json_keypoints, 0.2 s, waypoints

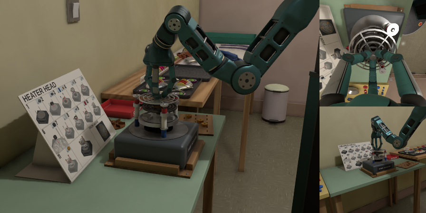R 482 -190 210, 0 0 -100, -38 92 0, 12, tips 0 -14 153, 13 8 153, -12 7 153. Base. Camera 937 830 517, -39 -87 -30, -91 41 1
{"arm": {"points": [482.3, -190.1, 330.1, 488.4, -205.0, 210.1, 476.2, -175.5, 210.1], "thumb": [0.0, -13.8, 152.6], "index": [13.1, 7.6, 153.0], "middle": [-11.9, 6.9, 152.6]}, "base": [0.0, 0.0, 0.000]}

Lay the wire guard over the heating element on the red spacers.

{"arm": {"points": [482.3, -190.1, 325.0, 486.2, -199.6, 205.0, 478.5, -181.1, 205.0], "thumb": [0.0, -2.0, 146.9], "index": [1.1, -3.4, 145.0], "middle": [0.1, -4.1, 144.5]}, "base": [0.3, 0.0, 0.000]}
